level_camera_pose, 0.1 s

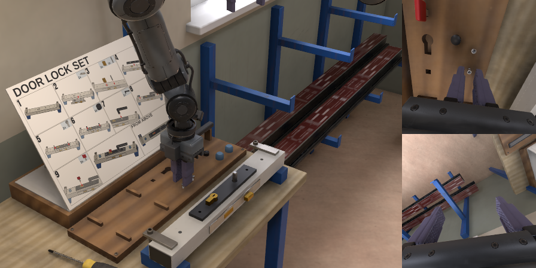R 124 494 1521, 0 100 0, -83 0 -55, 94. L -48 791 1101, 0 100 0, 81 0 -59, 19. Base. Camera 1719, 0 52 86, 100 0 0
R531623630500600500417500445094 L488698525500600500581500441019 B500500500

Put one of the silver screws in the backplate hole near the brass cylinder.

L488700525
